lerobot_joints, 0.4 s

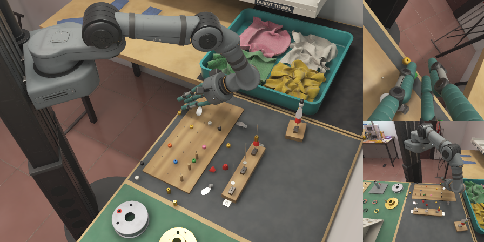R joints 19 -6 95 60 -5 89 -105, 427 4 842, -62 49 -62, -48 38 79, 25. Torso joints 905. Base. Camera 185 -996 1908, 14 64 -75, 95 -31 -9
{"j1.pos": 19.0, "j2.pos": -6.5, "j3.pos": 95.2, "j4.pos": 60.3, "j5.pos": -5.5, "j6.pos": 88.9, "j7.pos": -105.4, "grip.pos": 19, "t1.pos": 905.0, "forward.pos": 0.0, "left.pos": 0.0, "turn_left.pos": 0.0}

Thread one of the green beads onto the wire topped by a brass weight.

{"j1.pos": 18.7, "j2.pos": -6.1, "j3.pos": 98.1, "j4.pos": 55.0, "j5.pos": -6.9, "j6.pos": 91.7, "j7.pos": -105.7, "grip.pos": 19, "t1.pos": 905.0, "forward.pos": 0.0, "left.pos": 0.0, "turn_left.pos": 0.0}
